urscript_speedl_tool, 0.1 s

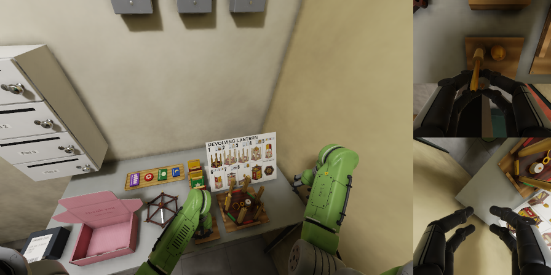R 419 611 335, 7 99 12, -86 0 51, 26, tips 18 -21 146, 18 21 147, -18 21 147, -18 -21 147. L -24 773 223, 2 100 -9, 98 0 20, 0, tips 19 7 145, 18 -7 145, -18 -8 145, -18 7 145. Base. Camera 837, 0 67 74, 100 0 0

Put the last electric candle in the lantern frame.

speedl(in_tool([0.000, 0.000, 0.000, 0.00, 0.00, 0.00]), a=5) # right
rq_move(202) # right
set_thumb([0.000, 0.000, 0.000]) # right
set_index([0.000, 0.000, 0.000]) # right
set_middle([0.000, 0.000, 0.000]) # right
set_ring([0.000, 0.000, 0.000]) # right
speedl(in_tool([-0.005, 0.025, -0.209, 0.07, 0.01, 0.82]), a=5) # left
rq_move(255) # left
set_thumb([0.000, 0.000, 0.000]) # left
set_index([0.000, -0.016, 0.005]) # left
set_middle([0.000, -0.010, 0.001]) # left
set_ring([0.000, 0.010, 0.000]) # left
set_base([0.000, 0.000, 0.00])
